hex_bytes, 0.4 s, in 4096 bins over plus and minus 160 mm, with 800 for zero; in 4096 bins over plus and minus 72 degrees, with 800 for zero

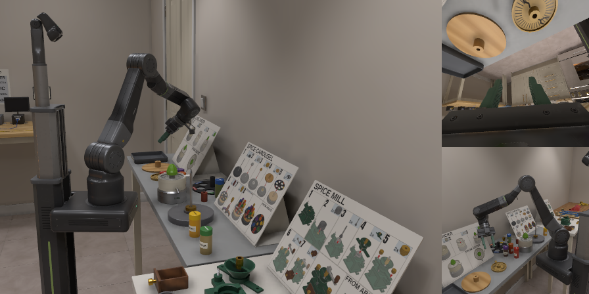R -291 452 2114, -66 74 11, -17 0 -98, 48. Camera 641, 0 22 97, 100 -2 0

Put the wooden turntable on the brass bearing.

816442B6088A7FE8958FD
